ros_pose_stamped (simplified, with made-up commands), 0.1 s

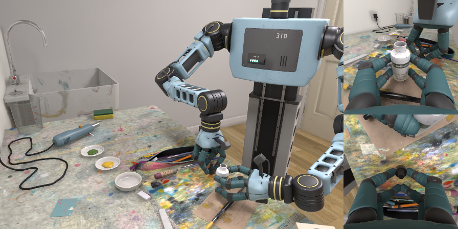R 442 -68 35, 0 0 -100, 87 -49 0, 17, tips 19 -16 130, 19 17 130, -19 5 126, -19 -5 126. L 511 9 52, 4 -98 -20, -100 -4 0, 23, tips 19 19 130, 19 -20 130, -19 -22 131, -19 21 131. Camera 1115 232 503, -78 -51 -37, -55 84 0
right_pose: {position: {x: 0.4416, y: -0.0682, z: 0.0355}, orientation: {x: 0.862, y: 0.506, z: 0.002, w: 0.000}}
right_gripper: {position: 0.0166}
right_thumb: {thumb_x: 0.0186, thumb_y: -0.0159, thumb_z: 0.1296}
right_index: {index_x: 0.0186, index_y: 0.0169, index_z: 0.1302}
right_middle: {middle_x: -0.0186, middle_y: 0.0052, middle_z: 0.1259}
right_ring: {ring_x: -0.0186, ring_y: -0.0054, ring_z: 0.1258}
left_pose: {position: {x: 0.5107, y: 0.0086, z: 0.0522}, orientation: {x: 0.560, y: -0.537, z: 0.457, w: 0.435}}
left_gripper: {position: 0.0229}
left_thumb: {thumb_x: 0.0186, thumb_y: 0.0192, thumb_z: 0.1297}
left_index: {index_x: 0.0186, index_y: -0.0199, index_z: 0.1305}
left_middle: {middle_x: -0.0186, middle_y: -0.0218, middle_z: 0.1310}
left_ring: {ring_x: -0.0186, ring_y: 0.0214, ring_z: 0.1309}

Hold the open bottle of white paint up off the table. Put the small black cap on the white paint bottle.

right_pose: {position: {x: 0.4458, y: -0.0690, z: 0.1004}, orientation: {x: 0.811, y: 0.585, z: 0.023, w: -0.010}}
right_gripper: {position: 0.0016}
right_thumb: {thumb_x: 0.0186, thumb_y: 0.0023, thumb_z: 0.1222}
right_index: {index_x: 0.0186, index_y: -0.0131, index_z: 0.1150}
right_middle: {middle_x: -0.0186, middle_y: -0.0111, middle_z: 0.1163}
right_ring: {ring_x: -0.0186, ring_y: 0.0109, ring_z: 0.1162}
left_pose: {position: {x: 0.5298, y: 0.0125, z: 0.0939}, orientation: {x: 0.604, y: -0.519, z: 0.482, w: 0.366}}
left_gripper: {position: 0.0081}
left_thumb: {thumb_x: 0.0186, thumb_y: 0.0019, thumb_z: 0.1226}
left_index: {index_x: 0.0186, index_y: 0.0075, index_z: 0.1174}
left_middle: {middle_x: -0.0186, middle_y: 0.0082, middle_z: 0.1167}
left_ring: {ring_x: -0.0186, ring_y: -0.0085, ring_z: 0.1163}
